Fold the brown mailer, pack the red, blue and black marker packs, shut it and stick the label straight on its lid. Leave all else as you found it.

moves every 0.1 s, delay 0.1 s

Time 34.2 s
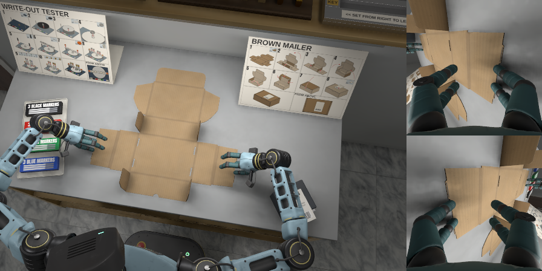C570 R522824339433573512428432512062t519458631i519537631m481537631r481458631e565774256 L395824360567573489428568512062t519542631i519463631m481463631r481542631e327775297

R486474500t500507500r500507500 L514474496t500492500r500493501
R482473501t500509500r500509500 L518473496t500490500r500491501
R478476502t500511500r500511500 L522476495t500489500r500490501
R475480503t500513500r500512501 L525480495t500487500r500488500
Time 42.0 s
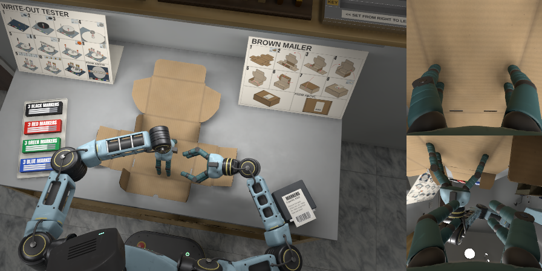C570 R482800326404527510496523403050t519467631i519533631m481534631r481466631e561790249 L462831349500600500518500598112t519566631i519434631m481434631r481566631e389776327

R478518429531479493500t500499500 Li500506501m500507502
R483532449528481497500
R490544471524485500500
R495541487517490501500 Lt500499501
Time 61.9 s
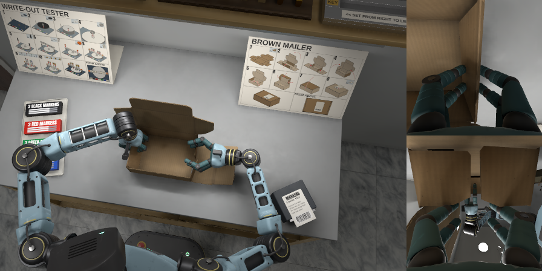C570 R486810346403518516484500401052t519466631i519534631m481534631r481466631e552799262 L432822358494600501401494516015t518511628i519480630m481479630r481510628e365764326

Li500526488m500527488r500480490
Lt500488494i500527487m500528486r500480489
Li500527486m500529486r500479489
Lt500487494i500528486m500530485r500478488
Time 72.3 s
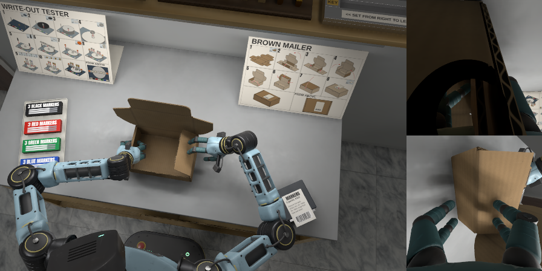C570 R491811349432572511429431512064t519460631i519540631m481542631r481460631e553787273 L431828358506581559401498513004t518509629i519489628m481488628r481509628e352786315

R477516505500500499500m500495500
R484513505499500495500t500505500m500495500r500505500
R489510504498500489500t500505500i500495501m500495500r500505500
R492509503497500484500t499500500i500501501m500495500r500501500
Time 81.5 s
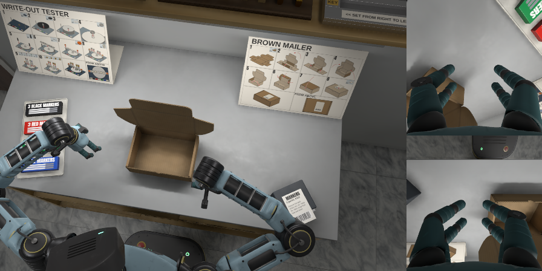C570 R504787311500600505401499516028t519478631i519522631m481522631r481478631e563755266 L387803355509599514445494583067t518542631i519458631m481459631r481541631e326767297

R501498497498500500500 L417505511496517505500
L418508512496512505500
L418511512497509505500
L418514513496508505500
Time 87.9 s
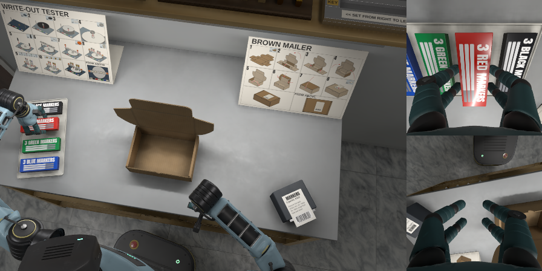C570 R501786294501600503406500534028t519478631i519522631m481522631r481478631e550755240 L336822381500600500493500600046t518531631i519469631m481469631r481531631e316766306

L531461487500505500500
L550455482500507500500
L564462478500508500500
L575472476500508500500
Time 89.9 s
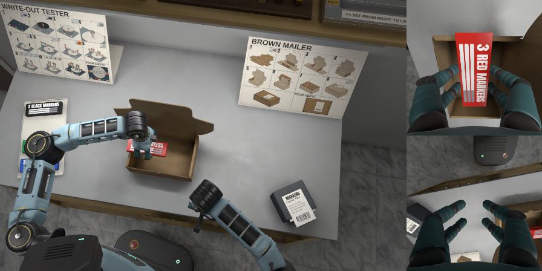C570 R501786294501600503406500534028t519478631i519522631m481522631r481478631e550755240 L452808350499600499517501598046t518531631i519469631m481469631r481531631e380765336

L519560496
L507553498
L502541499t500493499i500511498m500511498r500489498
L499524499t500498500i500504500m500504500r500496500
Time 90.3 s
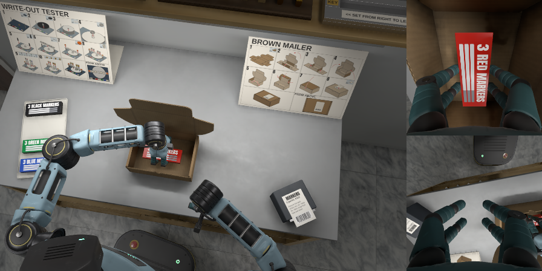C570 R501786294501600503406500534028t519478631i519522631m481522631r481478631e550755240 L459825349500600500517500598046t518531631i519469631m481469631r481531631e384772334

L499512499t500501500i500499500m500499500r500501500
Lt500503500i500497500m500497500r500503500
Lt500505500i500495500m500495500r500505500
Lt500510500i500490500m500490500r500510500
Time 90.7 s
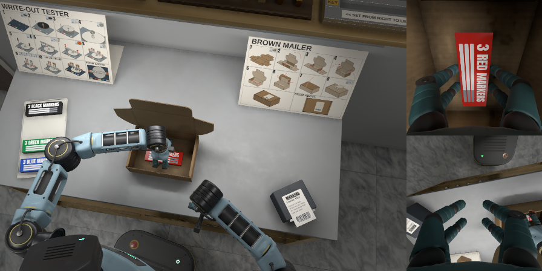C570 R501786294501600503406500534028t519478631i519522631m481522631r481478631e550755240 L460829349500600500517500598051t518533631i519466631m481467631r481534631e384773334

Li500492500r500508500
Lt500505500m500494500
Lm500498500
hold
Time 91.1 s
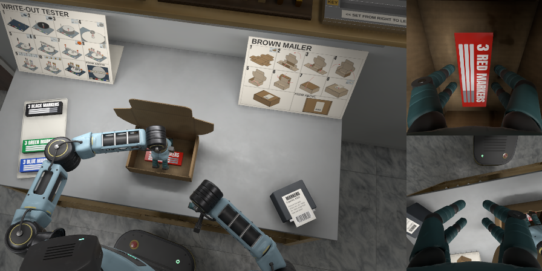C570 R501786294501600503406500534028t519478631i519522631m481522631r481478631e550755240 L460829349500600500517500598068t518542631i519458631m481458631r481542631e384773334

hold
hold
hold
hold
L497500499
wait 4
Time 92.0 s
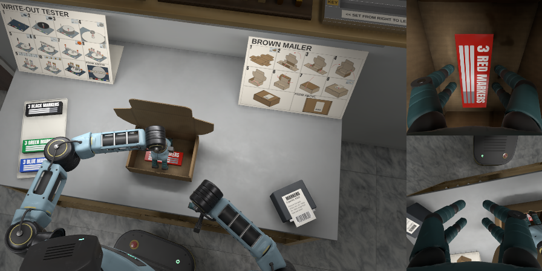C570 R501786294501600503406500534028t519478631i519522631m481522631r481478631e550755240 L459830349500600500517500598068t518542631i519458631m481458631r481542631e384773334

L499485499
L498469499
L495445499
L488431499
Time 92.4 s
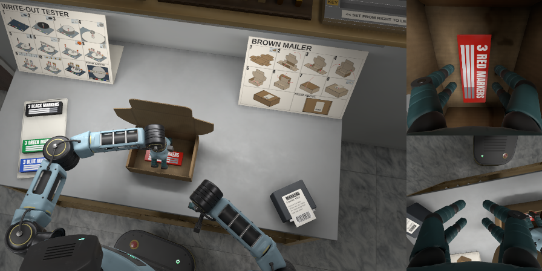C570 R501786294501600503406500534028t519478631i519522631m481522631r481478631e550755240 L459822349500600500517500598068t518542631i519458631m481458631r481542631e383770335

L467436502
L444450504
L424470510500499501500
L413484514499498501500
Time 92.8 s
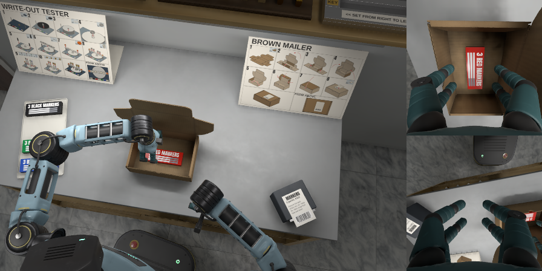C570 R501786294500600503406499534028t519478631i519522631m481522631r481478631e550755240 L446805350501600501517499599068t518542631i519458631m481458631r481542631e371764336

L409493519499496501500
L408498522499495501500
L409501524500494501500
L410502524500493501500
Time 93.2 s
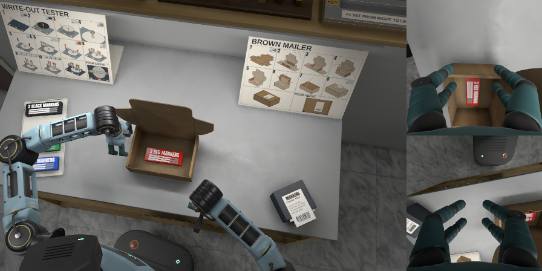C570 R501786294500600503406500534028t519478631i519522631m481522631r481478631e550755240 L418803357501600500513499599068t518542631i519458631m481458631r481542631e347764331

L412503523500493501500
L414504520499493501500
L416505514500493501500
L417505505500494501500
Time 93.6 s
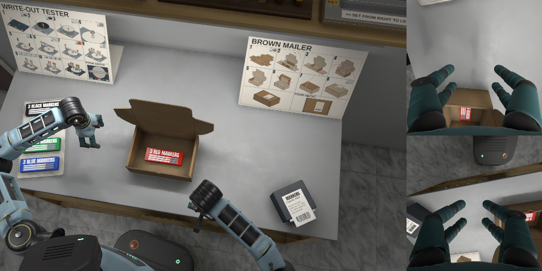C570 R501786294500600503406500534028t519478631i519522631m481522631r481478631e550755240 L392804364501600500505500600068t518542631i519458631m481458631r481542631e329763321

L417507492500494501500
L417508479500494501500
L417510466500494501500
L417511456500494501500
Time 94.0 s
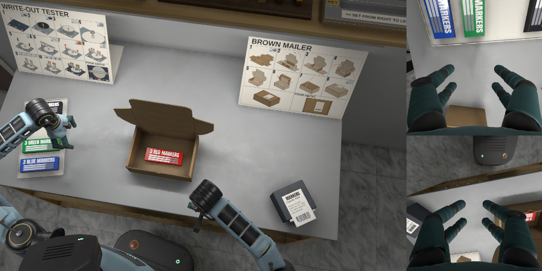C570 R501786294501600503406500534028t519478631i519522631m481522631r481478631e550755240 L366807360501600500499500600068t518542631i519458631m481458631r481542631e314761304

L418512446500495501500e466481413
L423512443499495501500e475482411
L445509455
L469505472
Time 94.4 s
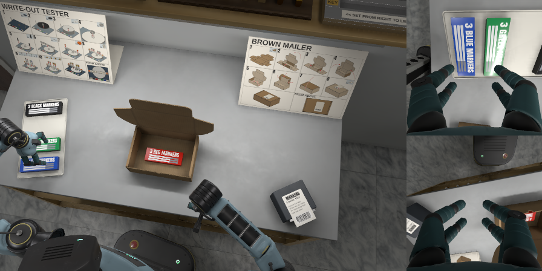C570 R501786294501600503406500534028t519478631i519522631m481522631r481478631e550755240 L341811344500600501493499600068t518542631i519458631m481458631r481542631e304755277

L488502488499499500500
hold
hold
hold
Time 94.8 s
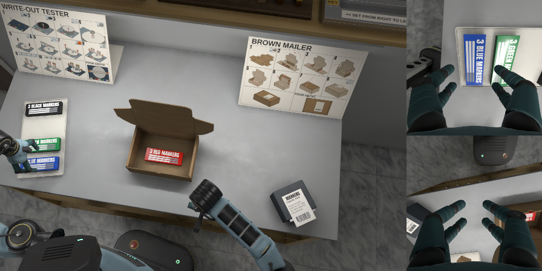C570 R501786294501600502406500534028t519478631i519522631m481522631r481478631e550755240 L339812342500600500493500600068t518542631i519458631m481458631r481542631e304755273

hold
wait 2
L501500499
hold
hold
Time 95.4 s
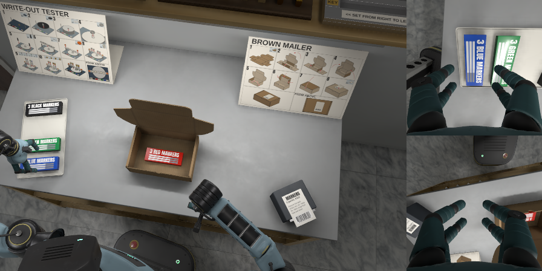C570 R501786294501600503406500534028t519478631i519522631m481522631r481478631e550755240 L339812342500600500493500600068t518542631i519458631m481458631r481542631e304755273

L501518499
L500536499t500495500i500505500m500505500r500495500
L500547499
L500545499t500495500m500505500
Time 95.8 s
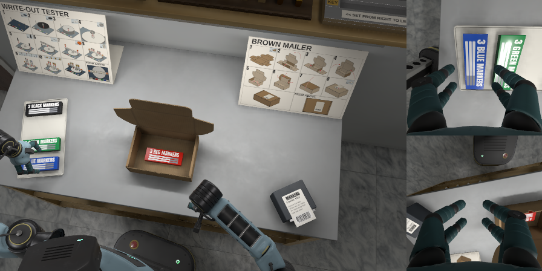C570 R501786294501600503406500534028t519478631i519522631m481522631r481478631e550755240 L339820342500600500493500600062t518539631i519461631m481461631r481539631e304754274

L500534498t500495500i500505500m500505500r500495500
L500522498t500495500i500505500m500505500r500495500
L500511498t500495500i500505500m500505500r500495500
Lt500495500i500505500m500505500r500495500
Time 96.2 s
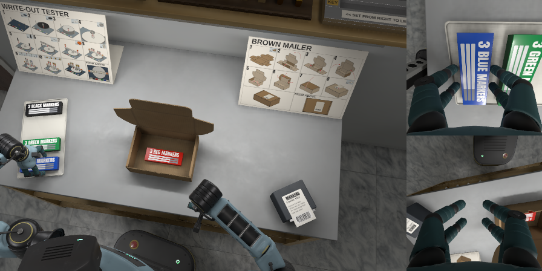C570 R501786294501600503406500534028t519478631i519522631m481522631r481478631e550755240 L339829342500600500493500600051t518533631i519466631m481466631r481534631e304754276

Lt500495500i500505500m500505500r500495500
Lt500499500i500501500m500501500r500499500
Lt500496499i500506499m500506499r500494499
Lt500492499i500512498m500512498r500488498
Lt500489498i500517497m500516497r500484497
Lt500490498i500516497
L500497499
L500493499
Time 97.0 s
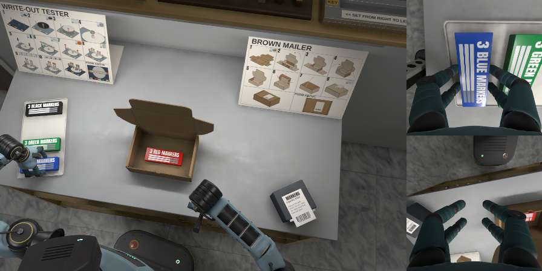C570 R501786294501600503406500534028t519478631i519522631m481522631r481478631e550755240 L339829341500600500493500600046t518531631i519468631m481469631r481531631e304754276

L500483499
L501475499
L501477499
L500485499
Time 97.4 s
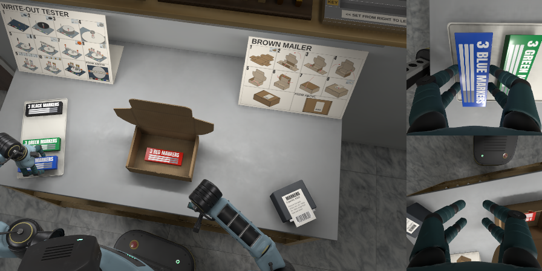C570 R501786294501600503406500534028t519478631i519522631m481522631r481478631e550755240 L339823342500600500493500600046t518530631i519468631m481469631r481531631e304754275

L500493499
hold
hold
hold
L517480506501502500500
